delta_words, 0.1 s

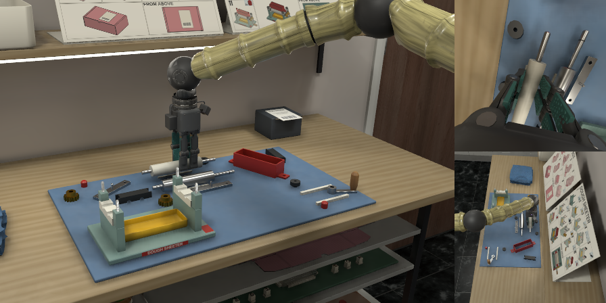R -99 508 1225, 0 100 0, 49 0 -87, 29. Base. Camera 562, 1 37 93, 100 -3 0

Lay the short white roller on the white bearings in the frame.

R left 6 up 22 near 24 tipaway 0 close 9 B500500500
